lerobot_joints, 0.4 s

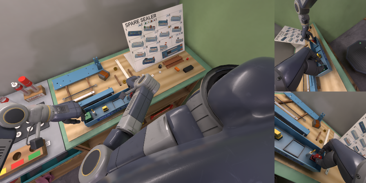R joints -77 57 120 117 -15 -62 -63, 409 -186 72, 0 0 -100, 100 0 0, 3, tips 15 33 124, 16 57 126, 6 45 63, -10 43 56, -22 42 51. L joints 62 48 -89 109 77 -78 -47, 362 101 136, 0 0 -100, -2 100 0, 0, tips 15 -38 124, 16 -56 126, 7 -43 74, -10 -40 66, -22 -39 60. Torso joints 619. Base. Head -30 60. Camera 91 -32 684, 43 -25 -87, -50 -87 0
{"right_j1.pos": -76.6, "right_j2.pos": 57.2, "right_j3.pos": 120.1, "right_j4.pos": 117.0, "right_j5.pos": -14.6, "right_j6.pos": -62.1, "right_j7.pos": -62.6, "right_grip.pos": 3, "right_thumb_x.pos": 15.1, "right_thumb_y.pos": 33.2, "right_thumb_z.pos": 124.1, "right_index_x.pos": 16.1, "right_index_y.pos": 56.8, "right_index_z.pos": 125.7, "right_middle_x.pos": 6.5, "right_middle_y.pos": 45.1, "right_middle_z.pos": 63.0, "right_ring_x.pos": -10.0, "right_ring_y.pos": 43.1, "right_ring_z.pos": 55.9, "right_little_x.pos": -21.8, "right_little_y.pos": 41.7, "right_little_z.pos": 51.1, "left_j1.pos": 62.1, "left_j2.pos": 48.4, "left_j3.pos": -88.5, "left_j4.pos": 109.2, "left_j5.pos": 77.1, "left_j6.pos": -77.9, "left_j7.pos": -47.0, "left_grip.pos": 0, "left_thumb_x.pos": 15.0, "left_thumb_y.pos": -38.4, "left_thumb_z.pos": 123.9, "left_index_x.pos": 16.0, "left_index_y.pos": -56.0, "left_index_z.pos": 125.8, "left_middle_x.pos": 6.6, "left_middle_y.pos": -43.5, "left_middle_z.pos": 74.0, "left_ring_x.pos": -10.3, "left_ring_y.pos": -40.0, "left_ring_z.pos": 65.7, "left_little_x.pos": -21.7, "left_little_y.pos": -38.7, "left_little_z.pos": 60.0, "t1.pos": 619.3, "forward.pos": 0.0, "left.pos": 0.0, "turn_left.pos": 0.0, "pan.pos": -30.0, "tilt.pos": 59.9}

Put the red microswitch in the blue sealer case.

{"right_j1.pos": -78.1, "right_j2.pos": 56.9, "right_j3.pos": 123.1, "right_j4.pos": 116.1, "right_j5.pos": -11.6, "right_j6.pos": -58.2, "right_j7.pos": -61.9, "right_grip.pos": 0, "right_thumb_x.pos": 16.2, "right_thumb_y.pos": 46.9, "right_thumb_z.pos": 119.5, "right_index_x.pos": 18.0, "right_index_y.pos": 43.4, "right_index_z.pos": 120.6, "right_middle_x.pos": 6.4, "right_middle_y.pos": 44.5, "right_middle_z.pos": 63.1, "right_ring_x.pos": -10.4, "right_ring_y.pos": 42.5, "right_ring_z.pos": 56.0, "right_little_x.pos": -21.2, "right_little_y.pos": 40.8, "right_little_z.pos": 51.7, "left_j1.pos": 62.1, "left_j2.pos": 48.4, "left_j3.pos": -88.5, "left_j4.pos": 109.2, "left_j5.pos": 77.1, "left_j6.pos": -77.9, "left_j7.pos": -47.0, "left_grip.pos": 0, "left_thumb_x.pos": 15.1, "left_thumb_y.pos": -38.3, "left_thumb_z.pos": 123.9, "left_index_x.pos": 16.5, "left_index_y.pos": -56.3, "left_index_z.pos": 125.8, "left_middle_x.pos": 6.5, "left_middle_y.pos": -43.1, "left_middle_z.pos": 73.6, "left_ring_x.pos": -10.3, "left_ring_y.pos": -40.0, "left_ring_z.pos": 65.7, "left_little_x.pos": -21.4, "left_little_y.pos": -38.7, "left_little_z.pos": 60.1, "t1.pos": 619.3, "forward.pos": 0.0, "left.pos": -0.2, "turn_left.pos": 0.0, "pan.pos": -30.0, "tilt.pos": 59.9}
